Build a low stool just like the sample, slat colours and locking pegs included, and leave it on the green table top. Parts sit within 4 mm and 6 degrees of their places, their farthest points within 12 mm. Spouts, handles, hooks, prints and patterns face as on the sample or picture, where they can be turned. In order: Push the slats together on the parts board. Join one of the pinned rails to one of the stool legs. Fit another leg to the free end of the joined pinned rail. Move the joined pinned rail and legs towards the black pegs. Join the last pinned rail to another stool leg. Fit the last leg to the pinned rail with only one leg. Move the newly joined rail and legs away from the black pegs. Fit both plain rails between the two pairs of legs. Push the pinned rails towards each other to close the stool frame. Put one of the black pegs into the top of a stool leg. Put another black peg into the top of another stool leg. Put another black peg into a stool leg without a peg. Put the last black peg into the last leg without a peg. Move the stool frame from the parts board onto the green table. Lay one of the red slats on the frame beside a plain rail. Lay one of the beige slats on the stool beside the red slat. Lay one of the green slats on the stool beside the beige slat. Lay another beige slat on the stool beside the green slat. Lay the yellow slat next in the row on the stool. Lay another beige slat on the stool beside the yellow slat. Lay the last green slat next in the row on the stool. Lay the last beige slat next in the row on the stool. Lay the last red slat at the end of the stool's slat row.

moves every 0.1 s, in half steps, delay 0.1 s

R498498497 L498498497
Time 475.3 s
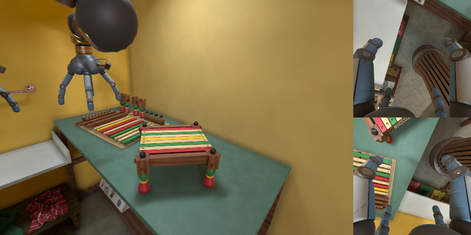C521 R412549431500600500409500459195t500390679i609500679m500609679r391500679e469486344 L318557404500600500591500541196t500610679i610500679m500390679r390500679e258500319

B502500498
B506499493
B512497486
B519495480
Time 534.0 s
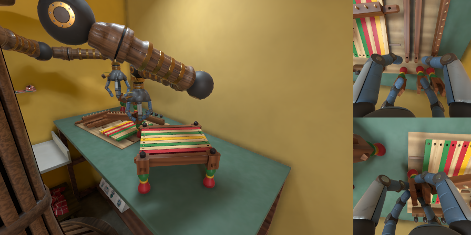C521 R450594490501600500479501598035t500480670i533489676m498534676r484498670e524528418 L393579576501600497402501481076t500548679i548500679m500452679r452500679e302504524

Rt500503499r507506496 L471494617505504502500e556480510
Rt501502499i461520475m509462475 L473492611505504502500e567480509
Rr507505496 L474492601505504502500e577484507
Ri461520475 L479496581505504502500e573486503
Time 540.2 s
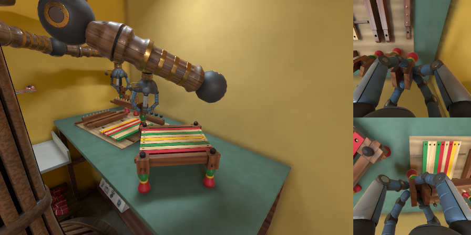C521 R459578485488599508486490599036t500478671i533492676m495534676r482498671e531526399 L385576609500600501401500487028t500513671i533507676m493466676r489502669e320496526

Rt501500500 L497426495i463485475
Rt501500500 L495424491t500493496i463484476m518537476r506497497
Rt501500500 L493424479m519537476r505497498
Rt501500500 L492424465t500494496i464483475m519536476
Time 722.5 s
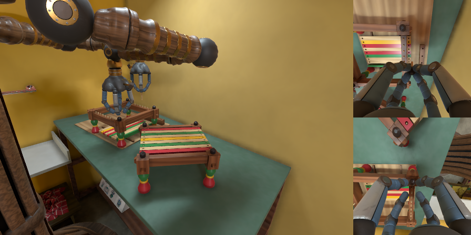C521 R429573463500600500402500482036t500472679i528500679m500528679r472500679e527499427 L437562542501600501483499598015t500516678i517500678m500481678r483500678e330492525

L396500432e399510495
L396502432e400512489
L395502430e402512484
L395502430e401506479
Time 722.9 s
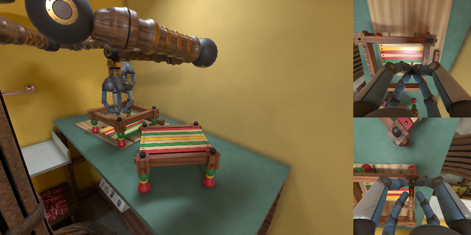C521 R429573463500600500402500482036t500472679i528500679m500528679r472500679e526499427 L414561527501600501483499598015t500516678i517500678m500481678r483500678e306493523

L395502430
L395500430
L398500431
L405500436
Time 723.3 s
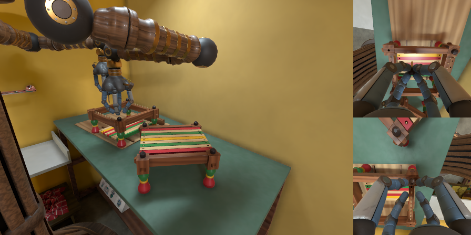C521 R429573463500600500402500482036t500472679i528500679m500528679r472500679e526499427 L390561512501600501483499598015t500516678i517500678m500481678r483500678e283495515

L417504446e424500462
L447514463e456506474
L479520482e483510489
L496514493e499508498
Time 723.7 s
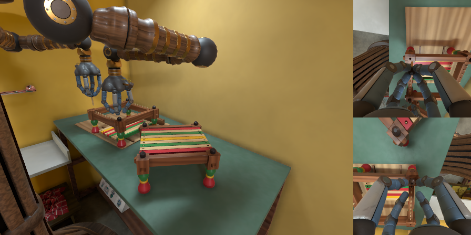C521 R429573463500600500402500482036t500472679i528500679m500528679r472500679e526499427 L375563502501600500483500598015t500516678i517500678m500481678r483500678e271496509

hold
L501500497
hold
hold
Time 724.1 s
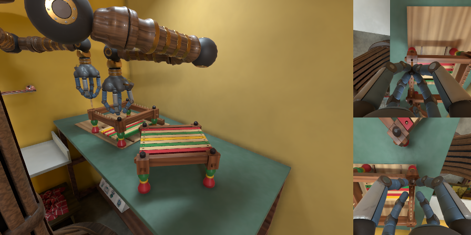C521 R429573463500600500402500482036t500472679i528500679m500528679r472500679e526499427 L375565502500600500483500598015t500516678i517500678m500481678r483500678e271496509

hold
R503498496 L503498496
L504500495
R503500496
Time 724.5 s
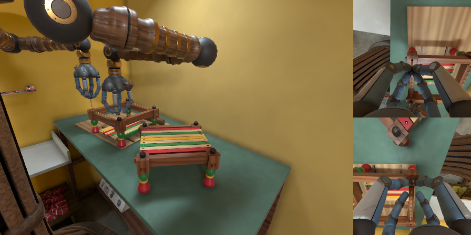C521 R429573463500600500402500482036t500472679i528500679m500528679r472500679e527499427 L375565502500600500483500598015t500516678i517500678m500481678r483500678e271496509

hold
hold
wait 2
L501502497
L501506497
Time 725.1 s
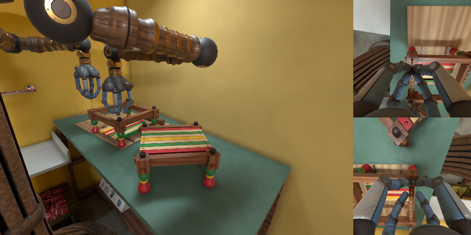C521 R429573463500600500402500482036t500472679i528500679m500528679r472500679e527499427 L375565502500600500483500598015t500516678i517500678m500481678r483500678e272497509

L501506497
L501506497
L499508498
L499510498
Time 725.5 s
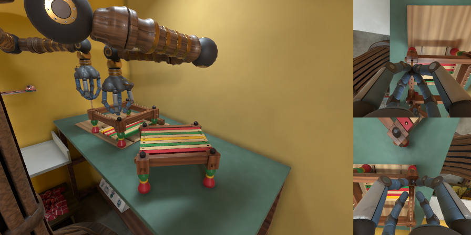C521 R429573463500600500402500482036t500472679i528500679m500528679r472500679e527499427 L375567502500600500483500598015t500516678i517500678m500481678r483500678e271498509

L501508497
L501508497
L501508497t500483489i472498481
L501508497
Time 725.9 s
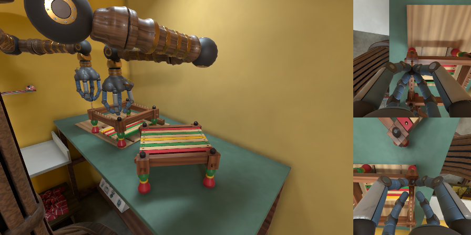C521 R429573463500600500402500482036t500472679i528500679m500528679r472500679e527499427 L375569502500600500483500598015t500516678i517500678m500481678r483500678e271499508

L501510497
L502510499
L502510499
L501510497
